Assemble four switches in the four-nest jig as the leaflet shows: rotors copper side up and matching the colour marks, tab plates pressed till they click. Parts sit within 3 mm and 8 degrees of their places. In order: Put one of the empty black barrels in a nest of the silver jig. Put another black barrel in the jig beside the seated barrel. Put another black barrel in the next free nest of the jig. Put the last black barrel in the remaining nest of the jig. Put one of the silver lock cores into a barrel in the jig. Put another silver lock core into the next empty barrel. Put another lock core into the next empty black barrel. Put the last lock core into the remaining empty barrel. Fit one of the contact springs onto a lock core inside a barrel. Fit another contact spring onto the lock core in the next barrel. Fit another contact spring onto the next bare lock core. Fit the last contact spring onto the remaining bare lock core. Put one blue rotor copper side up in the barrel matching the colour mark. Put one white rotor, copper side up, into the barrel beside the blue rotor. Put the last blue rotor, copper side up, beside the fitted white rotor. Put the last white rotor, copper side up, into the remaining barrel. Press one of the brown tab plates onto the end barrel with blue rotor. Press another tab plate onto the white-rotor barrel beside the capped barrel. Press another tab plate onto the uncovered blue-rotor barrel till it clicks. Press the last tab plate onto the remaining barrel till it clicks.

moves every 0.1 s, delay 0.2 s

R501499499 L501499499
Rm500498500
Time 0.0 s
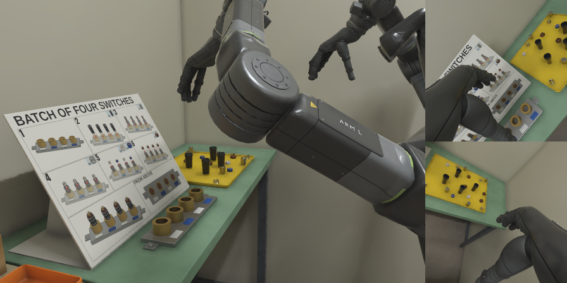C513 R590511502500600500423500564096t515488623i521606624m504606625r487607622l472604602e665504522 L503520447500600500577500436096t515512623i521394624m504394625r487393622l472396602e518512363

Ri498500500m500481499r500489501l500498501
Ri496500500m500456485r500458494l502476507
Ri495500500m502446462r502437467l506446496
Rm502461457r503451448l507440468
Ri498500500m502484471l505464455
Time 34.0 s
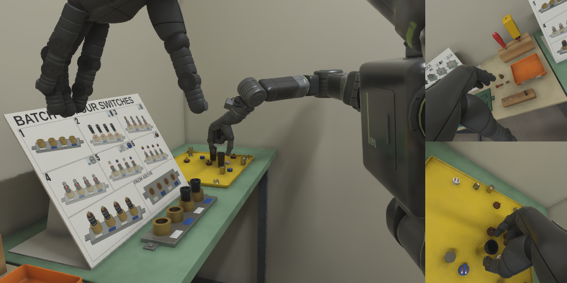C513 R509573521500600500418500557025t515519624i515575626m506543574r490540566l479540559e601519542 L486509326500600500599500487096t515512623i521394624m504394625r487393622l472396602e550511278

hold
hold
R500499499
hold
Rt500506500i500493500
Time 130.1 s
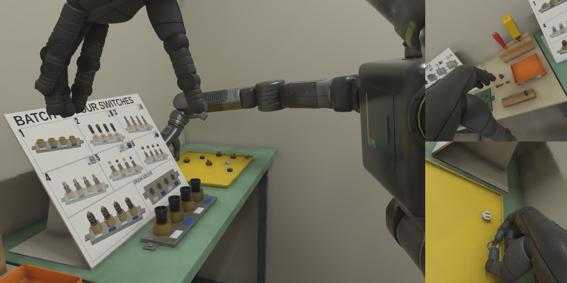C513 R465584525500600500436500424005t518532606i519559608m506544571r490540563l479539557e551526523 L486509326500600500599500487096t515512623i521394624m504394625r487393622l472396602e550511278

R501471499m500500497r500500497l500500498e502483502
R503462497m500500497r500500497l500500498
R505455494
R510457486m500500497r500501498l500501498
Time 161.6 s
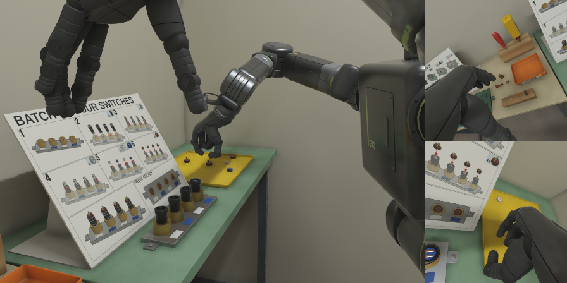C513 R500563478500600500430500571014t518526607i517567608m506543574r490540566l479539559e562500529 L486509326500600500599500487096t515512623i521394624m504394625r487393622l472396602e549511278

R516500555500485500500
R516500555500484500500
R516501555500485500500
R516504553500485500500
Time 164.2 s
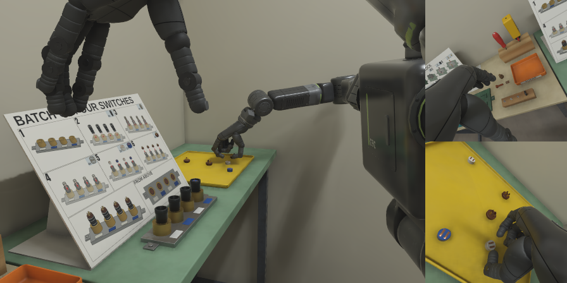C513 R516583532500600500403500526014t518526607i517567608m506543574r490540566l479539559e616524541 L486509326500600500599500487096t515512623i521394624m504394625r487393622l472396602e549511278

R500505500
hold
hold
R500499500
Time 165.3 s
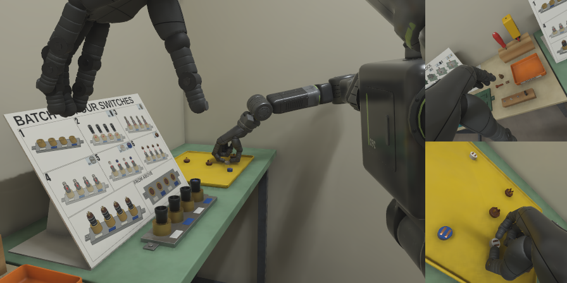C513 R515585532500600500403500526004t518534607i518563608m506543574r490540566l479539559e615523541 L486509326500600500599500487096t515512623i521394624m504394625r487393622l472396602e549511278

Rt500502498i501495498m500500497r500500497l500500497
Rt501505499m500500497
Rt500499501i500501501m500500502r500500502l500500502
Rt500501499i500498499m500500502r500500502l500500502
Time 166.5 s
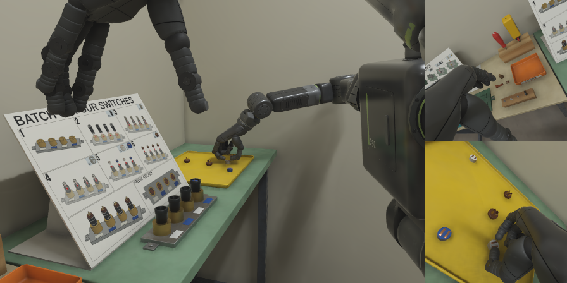C513 R515583532500600500402500521010t518529606i518564608m506543572r490540564l479539558e616524541 L486509326500600500599500487096t515512623i521394624m504394625r487393622l472396602e549511278

R501497500500480500500
R500497500500480500500
R500497500500480500500
R500498499500480500500
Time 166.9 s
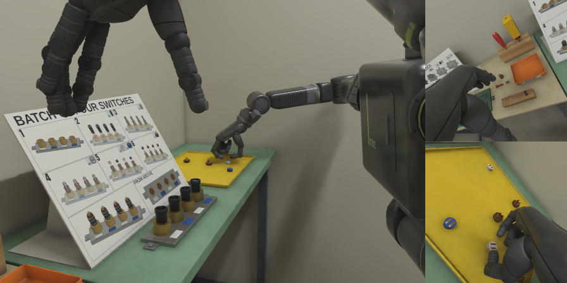C513 R515582532500600500400500494014t517527606i517567608m506544574r490540566l479539560e616523541 L486509327500600500599500487096t515512623i521394624m504394625r487393622l472396602e549511278

R500498500500480500500
R500498500500480500500
R500497500500480500500
R500497500500480500500
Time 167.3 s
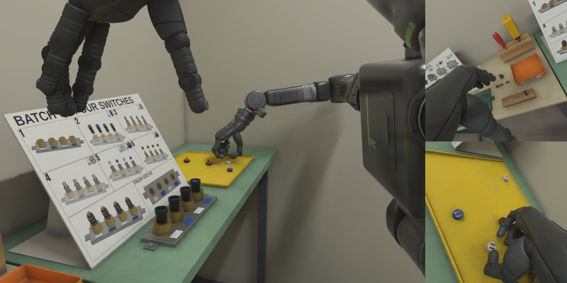C513 R515581533500600500405500467014t517527606i517567608m506544575r490540566l479539560e613522542 L486509326500600500599500487096t515512623i521394624m504394625r487393622l472396602e549511278

R500497500500480500500
R500497500500480500500
R500499499500482500500
R501501499500485500500
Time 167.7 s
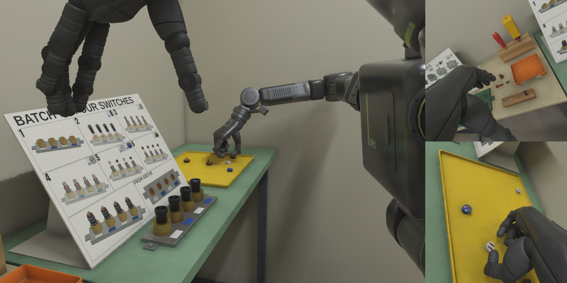C513 R515580533500600500418500443014t517527606i517567608m506544575r490540566l479539560e608521542 L486509327500600500599500487096t515512623i521394624m504394625r487393622l472396602e549511278

R501502500500491500500
R500500500500496500500
hold
hold
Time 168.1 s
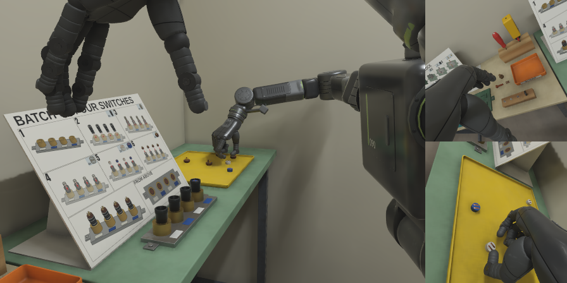C513 R515581532500600500429500429014t517527606i517567608m506544575r490540566l479539560e605520542 L486509327500600500599500487096t515512623i521394624m504394625r487393622l472396602e549511278

R500504500
R499509501
R499511501
R499508500
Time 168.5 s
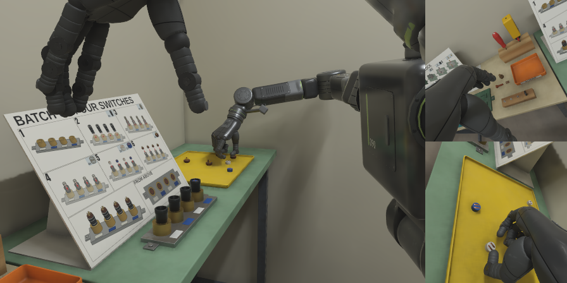C513 R515582532500600500430500429014t517527606i517567608m506544575r490540566l479539560e604520542 L486509326500600500599500487096t515512623i521394624m504394625r487393622l472396602e549511278

R500505499
hold
hold
hold
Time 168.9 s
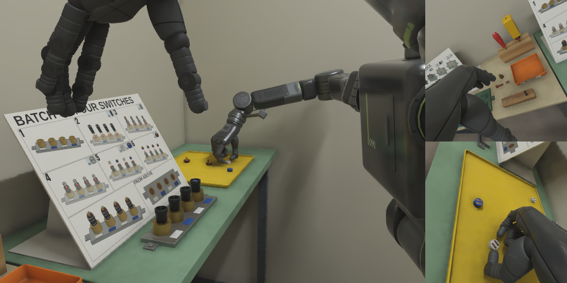C513 R515585533500600500429500429014t517527606i517567608m506544575r490540566l479539560e604520542 L486509327500600500599500487096t515512623i521394624m504394625r487393622l472396602e549511278

Rt500505500i501494500
Rt500509500i501492500
Rt500502499i500498499m500500499r500500499l500500499
Rt500498500i500499500m500499500r499500500l501500500
Ri500498499
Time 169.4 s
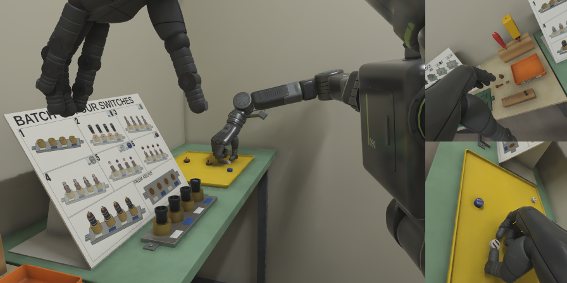C513 R515585533500600500429500429006t517532606i518562608m506544574r490540566l479539560e604520542 L486509327500600500599500487096t515512623i521394624m504394625r487393622l472396602e549511278

Rt500501499i501495498m500500497r500500498l500500498
Rt500501500i500498500m500501500r500500501l500499500
Rt500504500i500497501r500500501l500500501
Rt500501500i500500501r500500501l500500501
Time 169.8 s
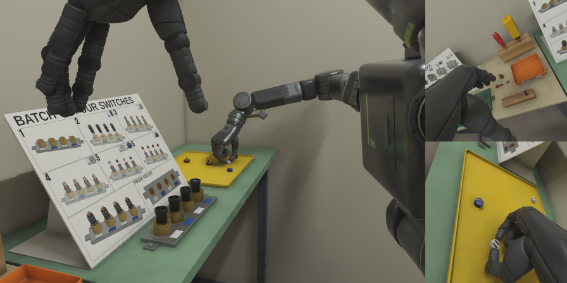C513 R515585533500600500429500429006t517530606i518559606m506543572r490540565l479539559e604520542 L486509327500600500599500487096t515512623i521394624m504394625r487393622l472396602e549511278

Rt500503499i500498499m500500498r500500498l500501498
R501497500m500500497r500500497
R501491500t501504498i501495498m500500497r500500497l501500497
R500481498501502501500t500504498m500500497r500500497l501501498
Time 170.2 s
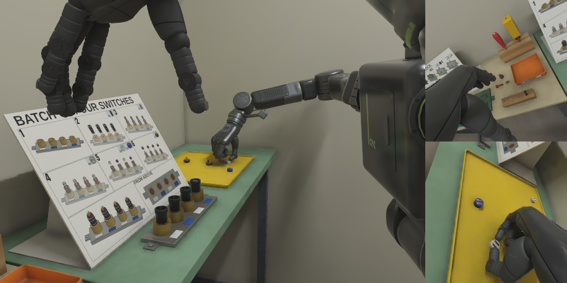C513 R515585533500600500429500429005t517532606i518560608m507544573r490540565l478540558e604520542 L486509326500600500599500487096t515512623i521394624m504394625r487393622l472396602e549511278

R499471494501504501500t500504498m500500497r500500497l501501498
R497464487500506500500i501494497m500500497r500500497l500500498
R494463478500507500500m500500497r500500497l500500498
R490467466500509500500
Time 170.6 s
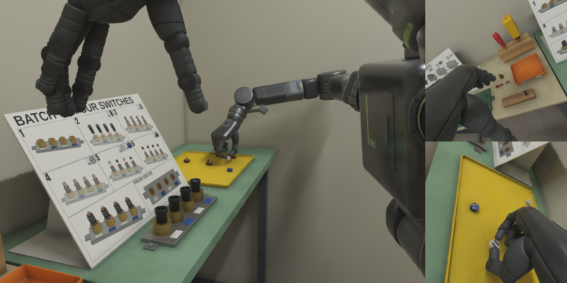C513 R515577531499600501427500432005t518532607i518560608m507544569r490540561l479540555e606520542 L486509327500600500599500487096t515512623i521394624m504394625r487393622l472396602e549511278

R488475455500510500500m500500497r500501497l500501498
R486482447500512500500
R485489445499513500500m500500497l500501498
R484495443499515500500
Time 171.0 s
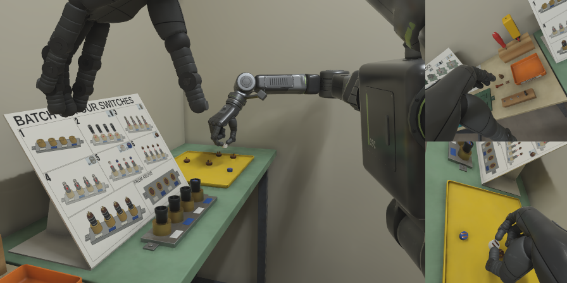C513 R510566517500600501419500441005t518532607i518560608m507544565r490541558l478541553e604518542 L486509327500600500599500487096t515512623i521394624m504394625r487393622l472396602e549511278

R484498442499515500500m500501499r500501499
R484499442500515500500
R485499442500515500500
R485499443499516500500r499502499e451465484 Le500500499
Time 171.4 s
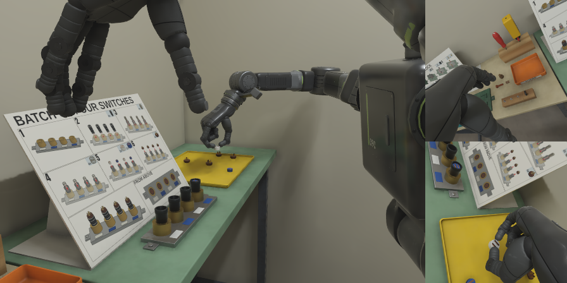C513 R504564495500600500409500458005t518532607i518560608m507545563r490541556l478542551e592514541 L486509326500600500599500487096t515512623i521394624m504394625r487393622l472396602e549511278

R485499443499516501500e447460478
R484498444500515501500
R486501443500514500500
R485499443499513500500
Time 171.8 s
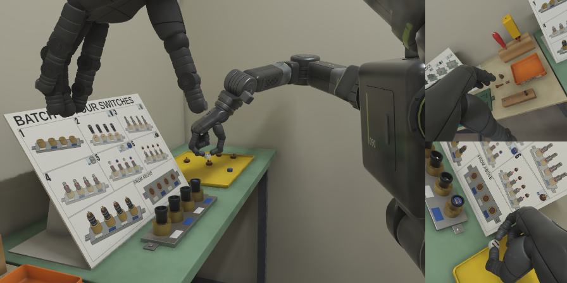C513 R497564472500600501403500478006t518532607i518560608m507545563r490543556l478542551e571502534 L486509326500600500599500487096t515512623i521394624m504394625r487393622l472396602e549512278

R485501444499512500500e444486455
R486503448499511501500
R488505455500509501500
R492507466500506500500
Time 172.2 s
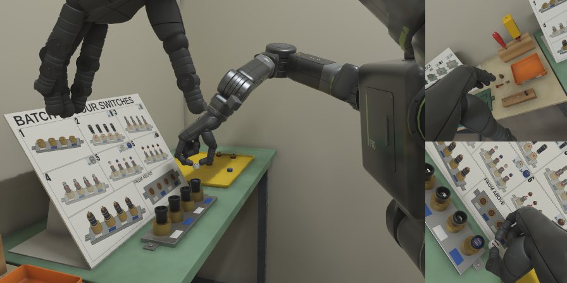C513 R490565450500600500400501495006t518532607i518560608m507545563r490543556l478542551e549497518 L486509326500600500599500487096t515512623i521394624m504394625r487393622l472396602e549511278

R495508478500503500500
R498508489
hold
hold
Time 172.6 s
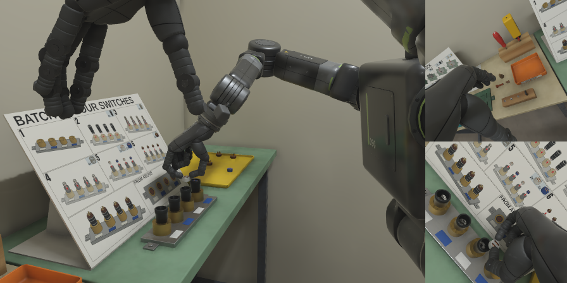C513 R487568437500600501400500502006t518532607i518560608m507545563r490543556l478542551e540498508 L486509326500600500599500487096t515512623i521394624m504394625r487393622l472396602e549511278

hold
hold
hold
hold
hold
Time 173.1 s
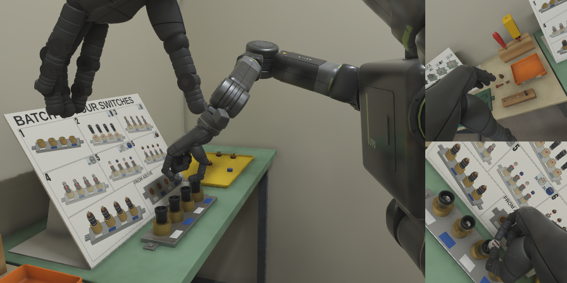C513 R487569437500600500400500502006t518532607i518560608m507545563r490543556l478542551e540498508 L486509326500600500599500487096t515512623i521394624m504394625r487393622l472396602e549511278

hold
R502499502
hold
R501499501
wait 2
R501500500500502500500
R501502500500504500500
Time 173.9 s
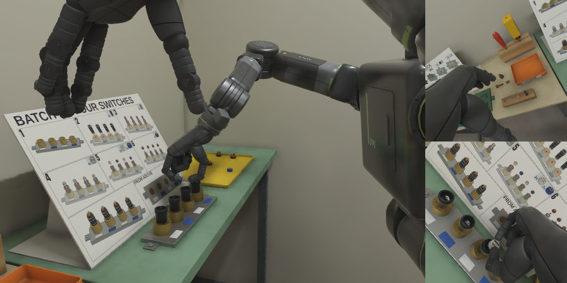C513 R487569437500600500400500502006t518532607i518560608m507545563r490543556l478542551e540498508 L486509326500600500599500487096t515512623i521394624m504394625r487393622l472396602e549511278

R501503500e497500496
R501504501e499499499
R501503501
R501503501
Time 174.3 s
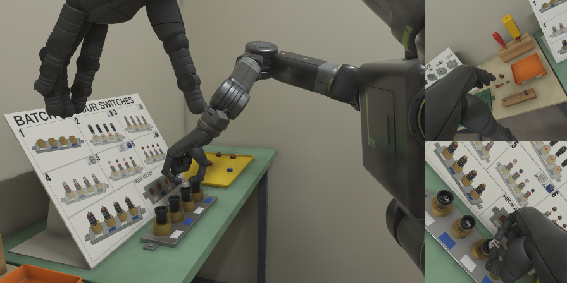C513 R487570436500600500400500506006t518532607i518560608m507545563r490543556l478542551e539498507 L486509326500600500599500487096t515512623i521394624m504394625r487393622l472396602e549512278

R501503501
R501504501
hold
hold
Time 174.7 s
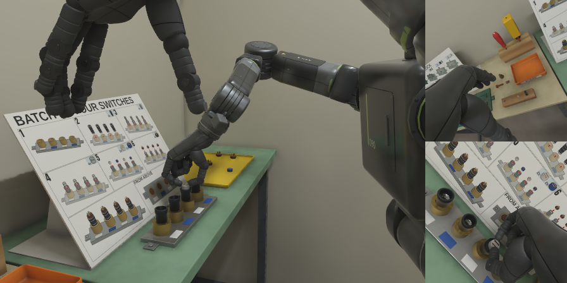C513 R487571437500600501400500505006t518532607i518560608m507545563r490543556l478542551e538499507 L486509326500600500599500487096t515512623i521394624m504394625r487393622l472396602e549512278

hold
Rt499503499i501495498
Rt500501499i500498499
Rt500499500i500501500
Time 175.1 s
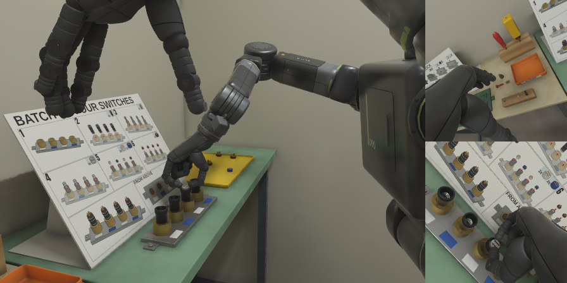C513 R487572437500600501400500505006t517532607i518560608m507545563r490543556l478542551e538499506 L486509326500600500599500487096t515512623i521394624m504394625r487393622l472396602e549512278

Ri500502500
Rt500497500i500503500
Rt500494501i499507500m500499504r500498504l501498502
Rt500496500m500500506l500499503
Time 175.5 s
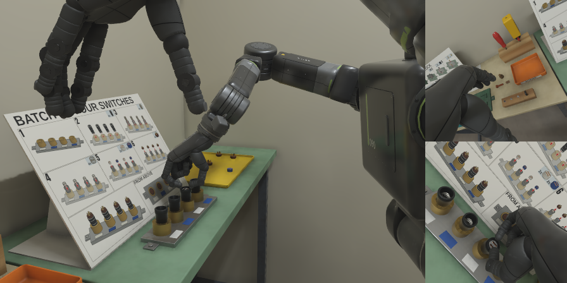C513 R487572437500600501400500505008t517531607i518562608m507545563r490543556l478542551e538499506 L486509326500600500599500487096t515512623i521394624m504394625r487393622l472396602e549512278

Rm500500506r500498507l501498506
R501498501t500500499i500501500m500500506
R502491502500499501500m500499505r500500504l500500503
R503484506500498501500r500500502l500500502
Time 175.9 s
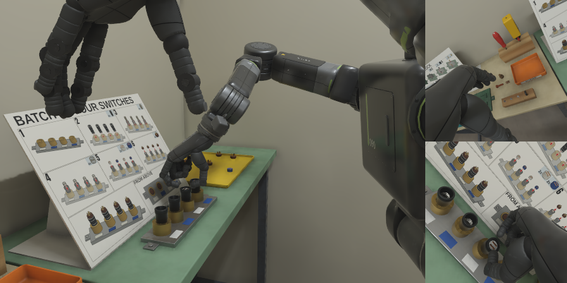C513 R487572437500600501400500505014t517527607i517567608m507544570r490541563l479539557e538499506 L486509326500600500599500487096t515512623i521394624m504394625r487393622l472396602e549512278

R507481517500495500500r500500502
R512482530500492500500
R517486543499488500500l501500501e542499543
R520490552500485500500m500500501e553504549
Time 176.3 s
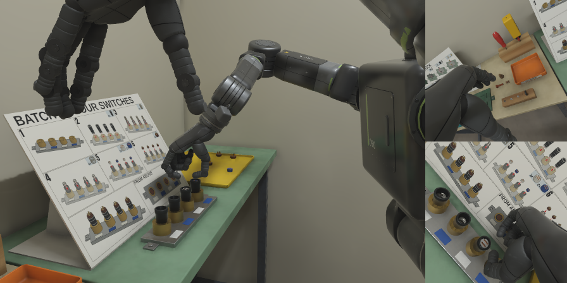C513 R489566442500600501400500499014t518527606i517567608m507544574r490541565l478539559e545497514 L486509326500600500599500487096t515512623i521394624m504394625r487393622l472396602e549512278

R522494557500482500500e562509549
R523497557500481499500
R522498556500480500500
R521499555500479500500
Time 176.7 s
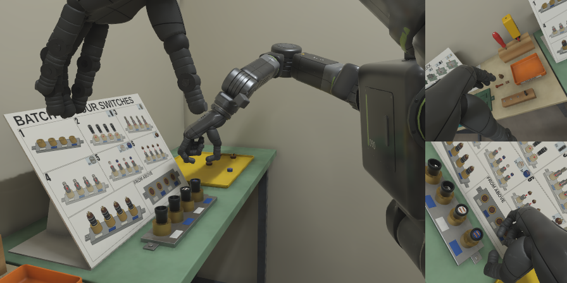C513 R497563463500600500403500477014t518527606i517567608m507544574r490541566l479539560e568500532 L486509326500600500599500487096t515512623i521394624m504394625r487393622l472396602e549512278

R521499555500479500500
R521500556500479500500
R521503556501480500500
R521507555501480500500
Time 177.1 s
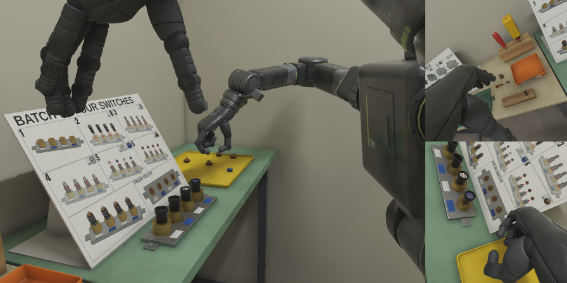C513 R506563485499600500413499451014t518527606i517567608m507544574r490541566l479539560e592511541 L486509326500600500599500487096t515512623i521394624m504394625r487393622l472396602e549512278

R519513550501482500500
R517520545500484499500
R513527535500486499500
R509531524501489500500
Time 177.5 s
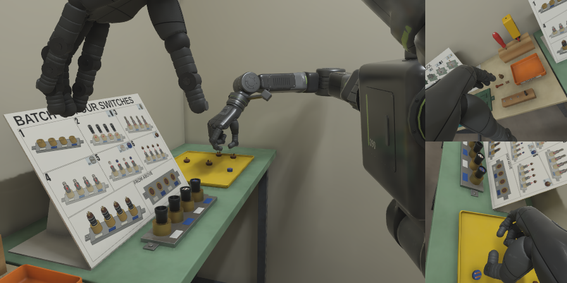C513 R514568505499600500427499431014t518527606i517567608m507544574r490541566l479539560e604518542 L486509326500600500599500487096t515512623i521394624m504394625r487393622l472396602e549512278

R505530514501493500500
R503524506501496500500
R501513502
hold
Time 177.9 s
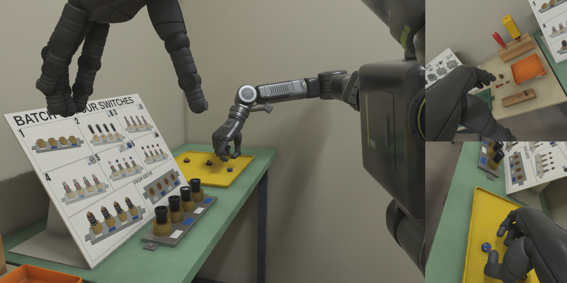C513 R516580512500600500435500424014t518527606i517567608m507544574r490541566l479539560e605520542 L486509326500600500599500487096t515512623i521394624m504394625r487393622l472396602e549512278

hold
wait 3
R499499498
hold
hold
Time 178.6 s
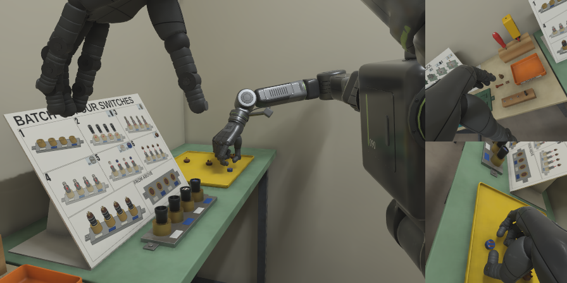C513 R516581512500600500436500423014t518527606i517567608m507544574r490541566l479539560e605520542 L486509326500600500599500487096t515512623i521394624m504394625r487393622l472396602e549512278

hold
R500504499
R499508498
R499511498
R499509499
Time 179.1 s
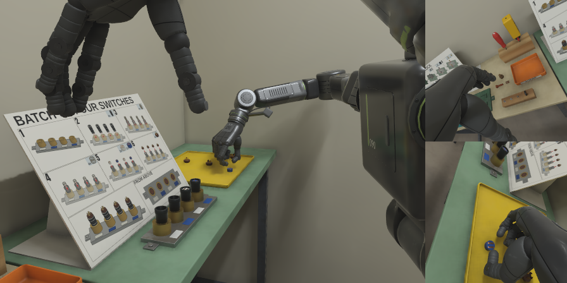C513 R516582512500600500436500423014t518527606i517567608m507544574r490541566l479539560e604520542 L486509326500600500599500487096t515512623i521394624m504394625r487393622l472396602e549512278

R500506499
hold
hold
hold
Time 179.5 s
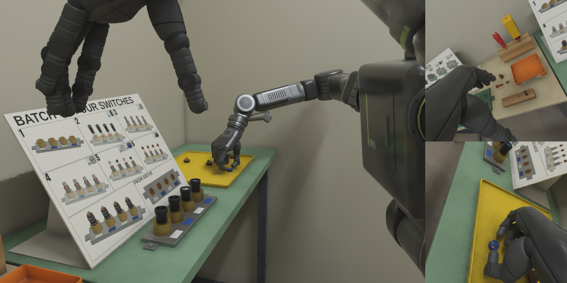C513 R515585511500600500436500423014t518527606i517567608m507544574r490541566l479539560e603520542 L486509326500600500599500487096t515512623i521394624m504394625r487393622l472396602e549512278

Rt500506500i501495500
Rt500510500
Ri500495500
Rt500501500i500495500
Rt500495499i500498499
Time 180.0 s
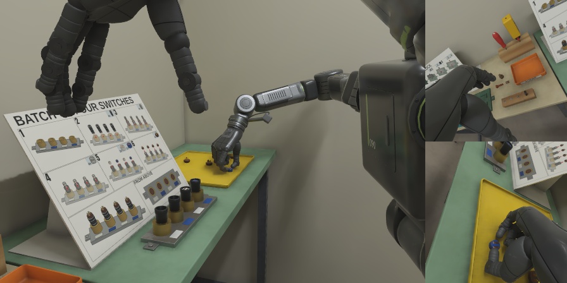C513 R516585511500600500436500423005t517533606i518563608m507544574r490541566l479539560e603520542 L486509326500600500599500487096t515512623i521394624m504394625r487393622l472396602e549512278

Rt500497498i501497498m500500498r500500499l500500499
Rt500502498i501495497m500500497r500500497l500500497
Rt501504499m500500497l501500497
Rm500500497r500500497
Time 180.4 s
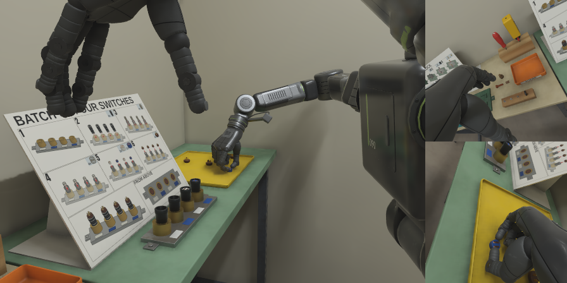C513 R516585511500600500436500423006t517531605i518560607m507544573r490541565l479539559e603520542 L486509326500600500599500487096t515512623i521394624m504394625r487393622l472396602e549512278

Rm500500497r500500497l501501498
R500496500t500502499i501497499m500500497l500500498
R500491500t499500499i500498499m500500497r500500497l500500498
R500481498500503500500r500501498l500501499
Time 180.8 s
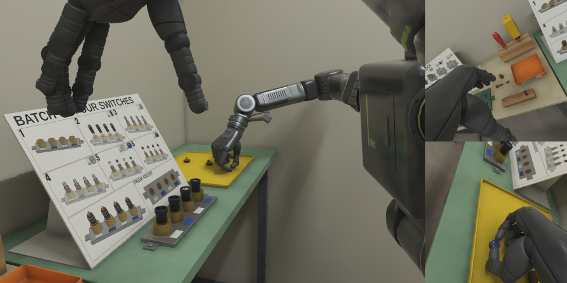C513 R516585511500600500436500423005t518532606i518560607m507544569r490541561l479540556e603520542 L486509326500600500599500487096t515512623i521394624m504394625r487393622l472396602e549512278

R499472495500507500500r500501500
R496466488500512500500t500502500i500497500
R493465480500516500500
R490469472500518500500
